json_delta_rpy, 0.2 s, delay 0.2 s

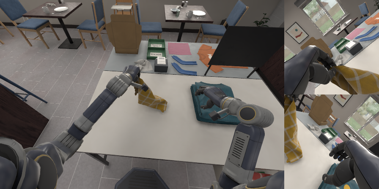R 476 -254 1072, 33 11 -94, 89 31 35, 52, tips 15 13 124, 21 80 126, 4 80 125, -13 81 122, -27 83 109. L 602 79 1078, 46 -9 -88, -87 16 -47, 0, tips 16 -44 122, 21 -57 125, 5 -55 125, -12 -51 122, -28 -53 109. Base. Head 5 52. Camera 108 7 1560, 61 5 -79, 9 -100 0

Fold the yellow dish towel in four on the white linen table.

{"right": {"position": {"x": 2.0, "y": 2.0, "z": -6.0}, "rotation": {"roll": 0.0, "pitch": 0.2, "yaw": 0.7}}, "left": {"position": {"x": 0.1, "y": 18.2, "z": -18.5}, "rotation": {"roll": -0.1, "pitch": 0.9, "yaw": 0.2}}}
